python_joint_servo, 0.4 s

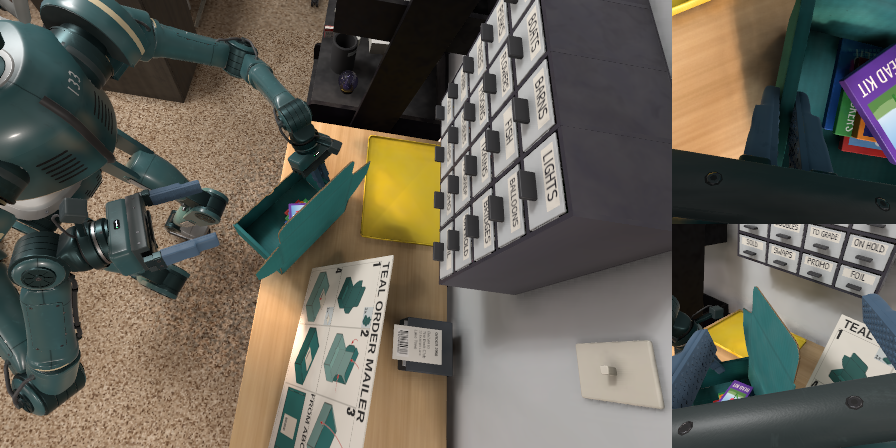R joints 50 37 -19 139 -129 67 7, 440 -86 403, 73 67 -7, 65 -67 36, 110. L joints 45 39 -41 101 -131 81 17, 559 200 73, 46 -19 -87, -39 -92 -1, 9. Torso joints 274. Base. Camera 650 -228 917, -2 36 -93, 94 33 10
right.servo_j([0.872, 0.642, -0.333, 2.419, -2.245, 1.164, 0.120])
right.gripper.move(0.110)
left.servo_j([0.782, 0.682, -0.720, 1.757, -2.292, 1.413, 0.305])
left.gripper.move(0.009)
torso.move(0.274)
base.move(0.000, 0.000, 0.000)

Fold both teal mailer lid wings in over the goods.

left.servo_j([0.740, 0.647, -0.746, 1.893, -2.484, 1.558, 0.678])
left.gripper.move(0.000)
